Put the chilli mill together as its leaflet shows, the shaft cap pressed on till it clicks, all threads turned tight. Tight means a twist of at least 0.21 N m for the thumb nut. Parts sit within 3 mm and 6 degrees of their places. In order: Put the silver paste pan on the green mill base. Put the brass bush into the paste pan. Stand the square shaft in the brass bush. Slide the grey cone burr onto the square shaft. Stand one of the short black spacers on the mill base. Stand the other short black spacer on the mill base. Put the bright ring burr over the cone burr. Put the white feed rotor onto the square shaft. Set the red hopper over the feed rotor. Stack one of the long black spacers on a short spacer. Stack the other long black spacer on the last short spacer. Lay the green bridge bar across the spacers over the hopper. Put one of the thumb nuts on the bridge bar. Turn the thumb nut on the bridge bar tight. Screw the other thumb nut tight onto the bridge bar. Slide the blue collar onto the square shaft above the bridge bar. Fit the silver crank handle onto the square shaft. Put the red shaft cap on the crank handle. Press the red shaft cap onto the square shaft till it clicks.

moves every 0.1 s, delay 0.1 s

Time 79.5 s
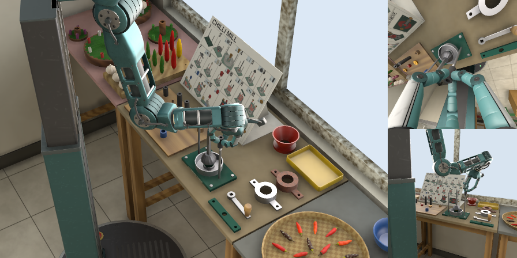C543 R523847613479595525455513412010t500484652i505503651m485509651e466808605

R499504500
hold
hold
hold
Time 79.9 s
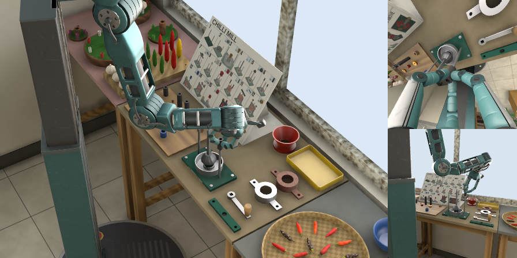C543 R523848613479595525455513411010t500484652i505503651m485509651e465809605

R500512500502501500500
R500525500504501501500
R500534499506501502500
R501536499506501502500i494496497m512494494
